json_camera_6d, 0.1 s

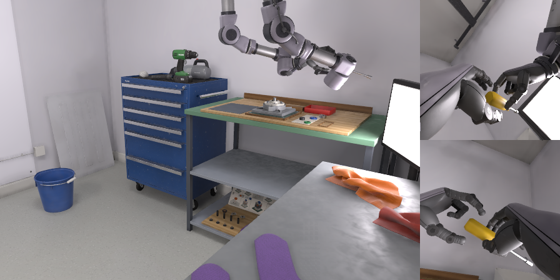R 589 -329 1501, 29 8 95, 43 -90 -6, 22, tips 15 33 123, 23 71 125, 5 71 125, -12 43 56, -28 40 51. L 549 -356 1523, 85 42 -32, -17 79 59, 58, tips 15 -10 124, 24 -83 126, 5 -83 125, -11 -40 66, -27 -37 60. Base. Camera 1243, 1 -96 -29
{"right": {"position": [0.589, -0.329, 1.501], "rotation": [-0.851, -0.432, 0.297, 0.435, -0.898, -0.061], "gripper": 0.022, "thumb": [0.015, 0.033, 0.123], "index": [0.023, 0.071, 0.125], "middle": [0.005, 0.071, 0.125], "ring": [-0.012, 0.043, 0.056], "little": [-0.028, 0.040, 0.051]}, "left": {"position": [0.549, -0.356, 1.523], "rotation": [-0.502, 0.447, -0.740, -0.172, 0.787, 0.592], "gripper": 0.058, "thumb": [0.015, -0.010, 0.124], "index": [0.024, -0.083, 0.126], "middle": [0.005, -0.083, 0.125], "ring": [-0.011, -0.040, 0.066], "little": [-0.027, -0.037, 0.060]}, "base": [0.000, 0.000, 0.000]}

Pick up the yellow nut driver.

{"right": {"position": [0.589, -0.330, 1.501], "rotation": [-0.852, -0.432, 0.296, 0.435, -0.899, -0.061], "gripper": 0.008, "thumb": [0.021, 0.069, 0.105], "index": [0.021, 0.051, 0.119], "middle": [0.005, 0.055, 0.119], "ring": [-0.012, 0.043, 0.055], "little": [-0.028, 0.040, 0.051]}, "left": {"position": [0.561, -0.350, 1.518], "rotation": [-0.500, 0.443, -0.744, -0.175, 0.790, 0.588], "gripper": 0.058, "thumb": [0.015, -0.010, 0.124], "index": [0.024, -0.083, 0.126], "middle": [0.005, -0.083, 0.125], "ring": [-0.011, -0.040, 0.066], "little": [-0.027, -0.037, 0.060]}, "base": [0.000, 0.000, 0.000]}
